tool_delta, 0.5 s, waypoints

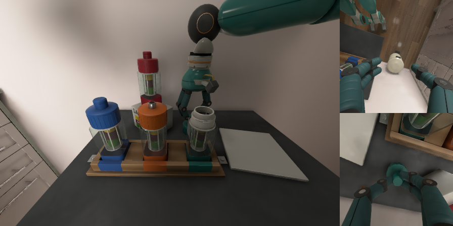R 76 192 317, 0 100 0, -95 0 -31, 14, tips 0 -16 145, 12 15 146, -12 16 146. L -344 29 57, -1 100 -8, -97 -3 -24, 65, tips 0 41 145, 12 -40 147, -12 -40 147. Base. Head -22 30. Camera 259, 0 50 87, 100 0 0

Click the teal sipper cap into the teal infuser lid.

R500500512500500500486t500509496i500492497m500492497 L500500500500500500501t500501500i500500500m500500500 B500500500 E501500
